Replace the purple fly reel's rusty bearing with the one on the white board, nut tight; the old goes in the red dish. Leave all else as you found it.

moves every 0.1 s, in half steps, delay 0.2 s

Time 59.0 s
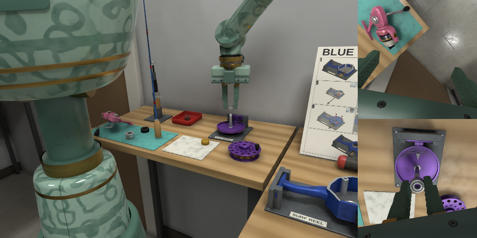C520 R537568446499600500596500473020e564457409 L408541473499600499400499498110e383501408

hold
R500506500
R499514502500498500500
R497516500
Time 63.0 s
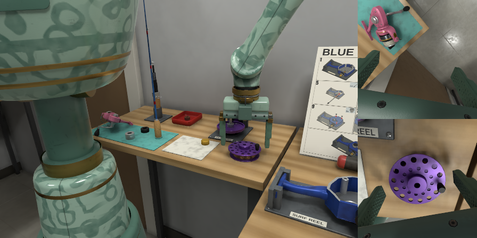C520 R539584409500600500597500474104e565463396 L408541473499600499400499498110e383501408

R500510500
hold
hold
hold
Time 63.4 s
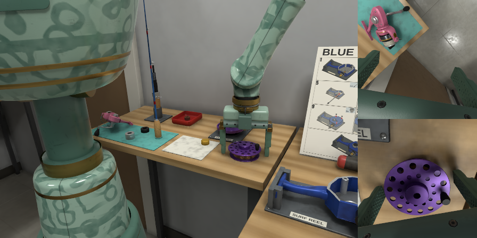C520 R539588409500600500597500474104e564466397 L408541473499600499400499498110e383501408

R500498500500500500460
R500498500500500500460
R500500500500500500460
R500500500500500500490
R500484500501500498490
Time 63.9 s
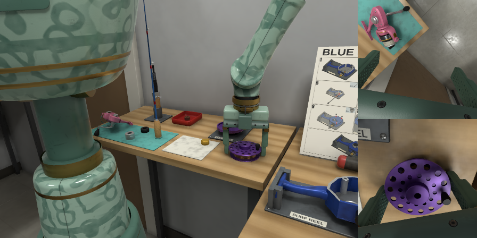C520 R539588409500600500597500474087e564466397 L408541473499600499400499498110e383501408

R499458502501500498490
R498436512
R497422531
R497424550
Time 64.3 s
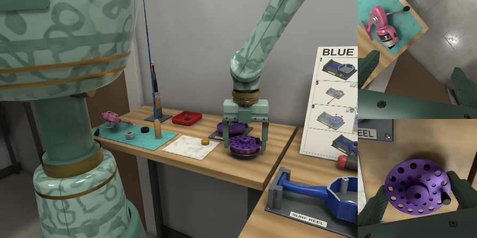C520 R539579410500600500597500474087e567459395 L408541473499600499400499498110e383501408

R494432566
R494450579
R493472589
R492486596
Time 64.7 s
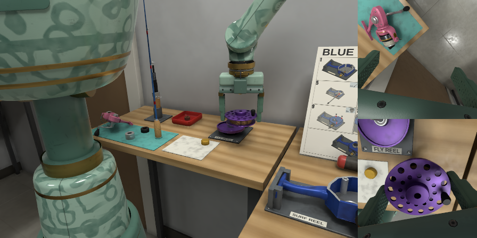C520 R538565424500600500596500474087e570451397 L408541473499600499400499498110e383501408

R492494596e481516550
R494506579
R497522544
R500524516
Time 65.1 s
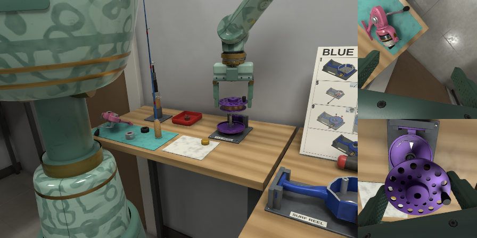C520 R537564444500600500596500474087e566455407 L408541473499600499400499498110e383502408

R499512502
R498502499
hold
hold
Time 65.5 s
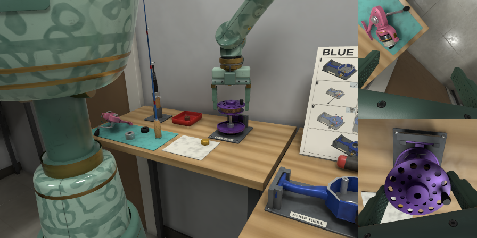C520 R536567446500600500596500474087e564457409 L408541473499600499400499498110e383502408

R500506500
R500514500
R500516500
R499516502
R498530499
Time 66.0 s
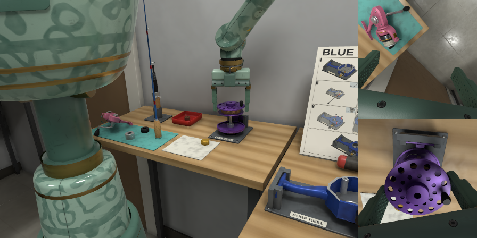C520 R537569446500600500596500473087e563459410 L408541473499600499400499498110e383502408

R500544497
R500542500
R500530500
R500514500
